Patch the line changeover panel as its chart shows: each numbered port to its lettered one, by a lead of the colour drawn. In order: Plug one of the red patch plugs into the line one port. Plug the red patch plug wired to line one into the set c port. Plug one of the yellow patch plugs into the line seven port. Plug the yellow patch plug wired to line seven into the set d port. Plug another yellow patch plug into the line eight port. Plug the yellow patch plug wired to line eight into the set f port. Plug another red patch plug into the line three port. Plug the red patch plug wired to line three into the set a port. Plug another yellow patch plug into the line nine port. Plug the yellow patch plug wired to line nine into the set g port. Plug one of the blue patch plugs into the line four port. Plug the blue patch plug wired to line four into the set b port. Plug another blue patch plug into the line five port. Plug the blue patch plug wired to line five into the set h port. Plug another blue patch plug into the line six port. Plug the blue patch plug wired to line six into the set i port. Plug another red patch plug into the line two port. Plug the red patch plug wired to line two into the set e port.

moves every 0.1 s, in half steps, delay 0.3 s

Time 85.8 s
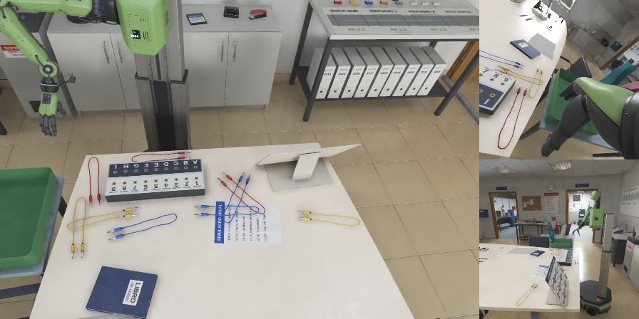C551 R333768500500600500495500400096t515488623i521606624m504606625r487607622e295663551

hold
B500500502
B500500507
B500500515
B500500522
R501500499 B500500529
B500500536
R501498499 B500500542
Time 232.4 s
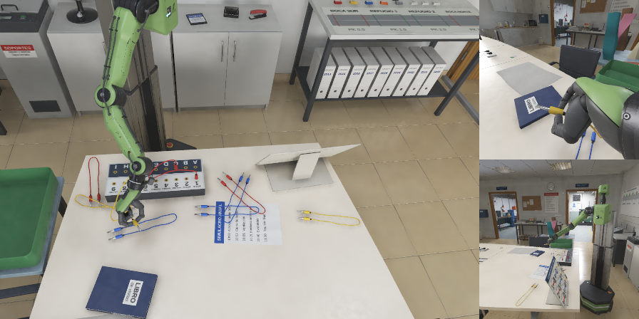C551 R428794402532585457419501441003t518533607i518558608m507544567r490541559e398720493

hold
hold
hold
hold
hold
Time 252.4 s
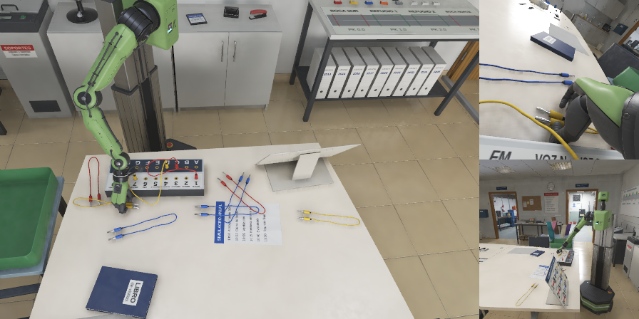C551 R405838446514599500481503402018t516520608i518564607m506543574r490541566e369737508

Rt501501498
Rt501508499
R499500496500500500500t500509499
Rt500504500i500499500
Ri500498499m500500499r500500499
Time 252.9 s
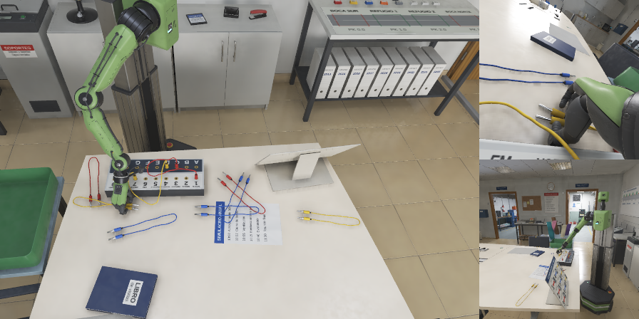C551 R405839445514599499481502402019t517519606i518564608m506543574r490541566e370737508

Rt500501501i499502500m500500501r500500501
hold
hold
hold
R501498499
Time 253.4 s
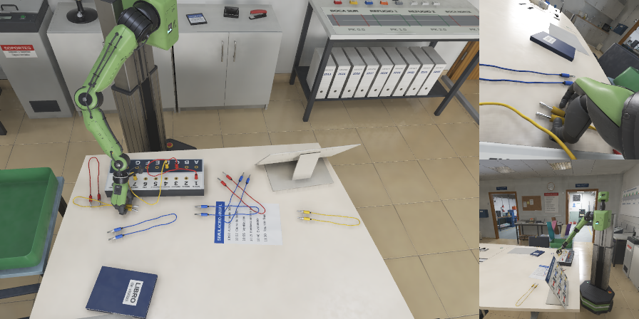C551 R405839444514599499481502402013t517526606i518565607m506543574r490540566e370737508

R500484492497502500500
R495468483496502501500
R478456474494500500500
R460452469496498498500
R458460473
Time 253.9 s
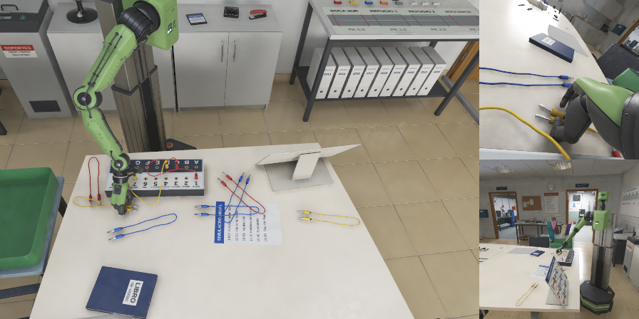C551 R405836443514599498480501402012t517527607i517566608m506543575r490541566e369736507

R470470479499500499500
R485484490
hold
R500500500
hold
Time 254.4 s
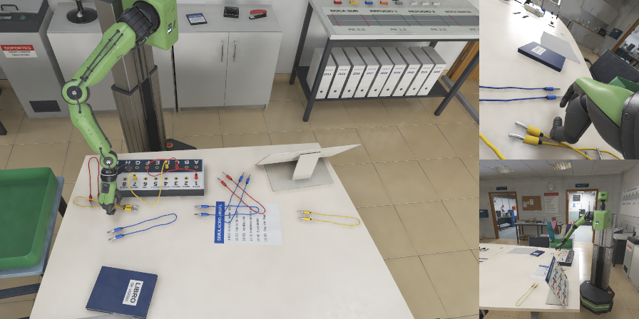C551 R397826436515599495480498402012t517527607i517566608m506543575r490541566e364724500

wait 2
Rt503501501i500502501
Rt523513503i498517508m500500511r500499504
Rt542531496i500545508m498527544r499504528
Rt544548483i503565493m498578546r496542552
Rt524556470i507552485m499606512r494595532
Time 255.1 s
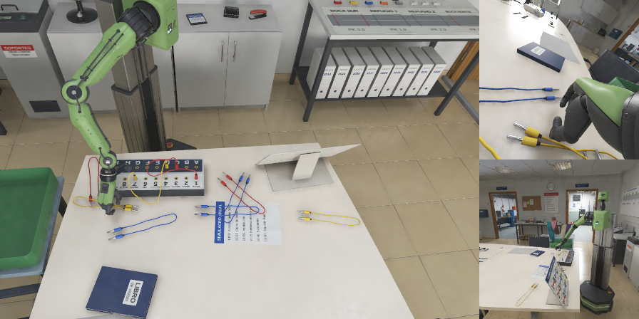C551 R396826436515599495480498402013t519528607i517568609m506543575r490540567e363723500

Rt498549469i509531482m501583483r494597500
Rt489531478i507511491
Rt490513491i504502498m500504496r499512492
Rt495499504i503493507m500475517r500493506
Rt494489514i503484513m500421517r502454520
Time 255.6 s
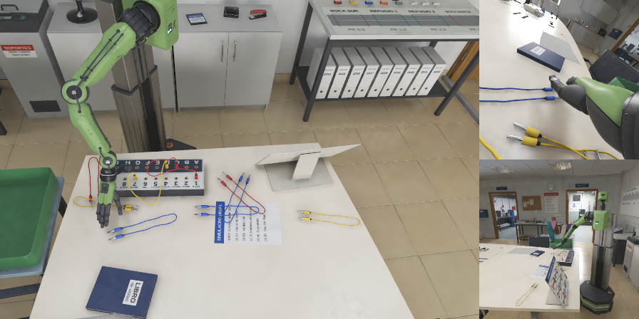C551 R396826436515599495480498402033t565596578i524640600m504649607r483634607e363723500

Rt487482518i502474518m501396478r506411498
Rt479482514i502480513m501421442r507410453
Rt481486507i501488507m501468445r504448439
Rt488491504i500493504
Rt496497500m500501493
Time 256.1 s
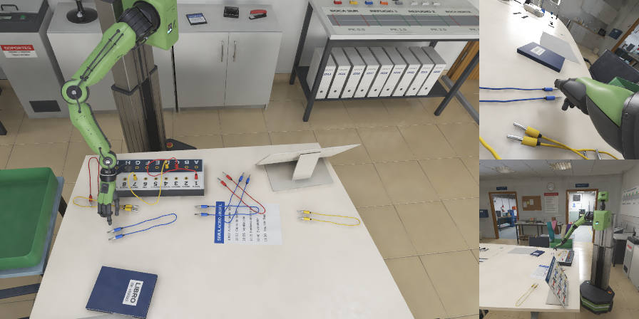C551 R396826436515599495480498402000t549589590i529620616m505553607r488567615e363723500

Rt500498501m500501497r500500497
R504494493499500501500t500499500
R518480478494500505500r500500499
R535462461488500511500
R548442446481502518500
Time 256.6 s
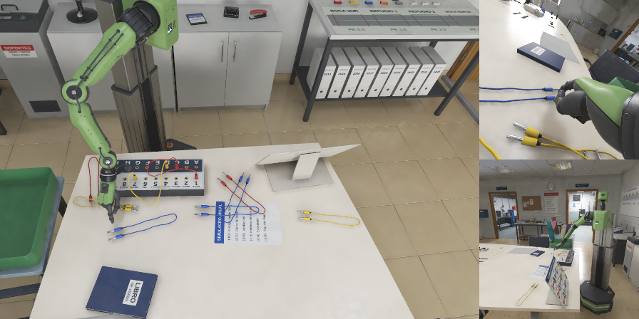C551 R396826436515599495480498402000t533579595i529610621m506541564r490538559e363723500

R551432449478508523500
R543430470479516528500
R534434495484524526500
R524442513487528521500
R511466514494518511500
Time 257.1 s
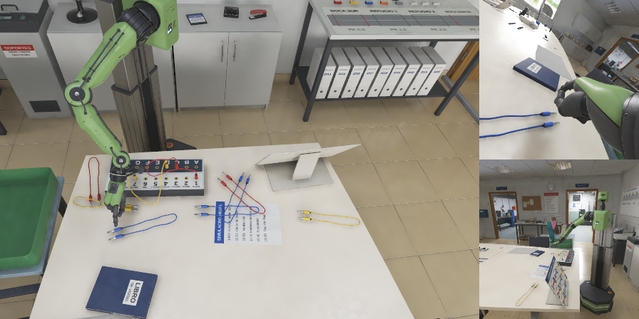C551 R406812424499598480478480404000t533578595i529610622m506541564r490538559e368721494

R503490506498506504500
R499500501
hold
hold
hold
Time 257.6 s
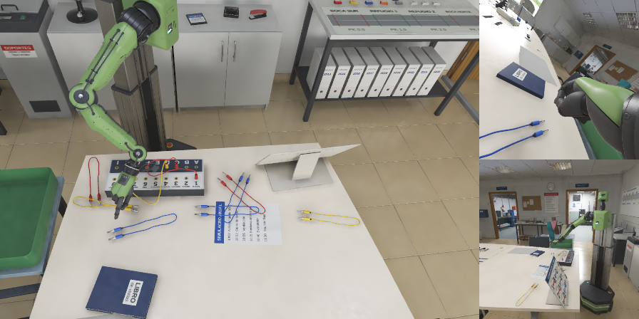C551 R410802425483595474467469411000t533578595i529610622m506541564r490538559e373723492

hold
R499500501
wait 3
R501498513500502500500
R502496526501504501500
R502496531501506501500
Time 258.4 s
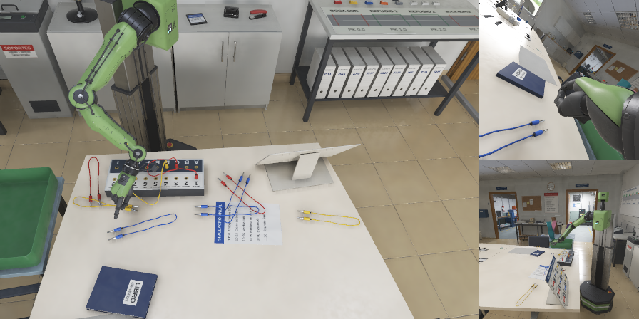C551 R410802426483595474467470411000t533578595i529610622m506541564r490538559e372723493

R505492531500508503500
R515474530496516504500
R526458528494524505500
R526458522494524505500
R518466516496518504500
